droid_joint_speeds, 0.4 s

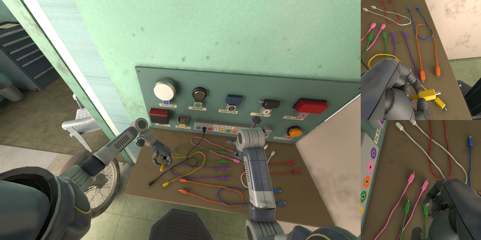R joints 26 15 -34 105 -3 -102 123, 479 -200 162, 49 43 -76, -17 -81 -56, 25, tips 17 19 106, 16 75 108, 7 43 74, -10 41 66, -21 39 59. L joints 56 41 -84 80 85 -92 -45, 336 134 113, -57 -3 -82, -17 98 9, 2, tips 17 -34 107, 18 -57 111, 7 -45 62, -10 -43 56, -23 -42 50. Torso joints 740. Base. Camera 110 12 757, 64 9 -76, 15 -99 0

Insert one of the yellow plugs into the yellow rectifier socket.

[0.00, 0.00, 0.00, -0.01, 0.00, 0.00, 0.00, 0.74, 0.000, 0.000, 0.000, 0.000, 0.000, 0.000, 0.000, 0.000, 0.000, 0.000, 0.000, 0.000, 0.000, 0.000, 0.000, 0.54, -0.19, -0.05, 0.61, -0.35, 0.27, 1.03, 1.00, 0.000, 0.000, 0.000, 0.000, 0.000, 0.000, 0.000, 0.000, 0.000, 0.000, 0.000, 0.000, 0.000, 0.000, 0.000, 0.001, 0.000, 0.000, 0.000]
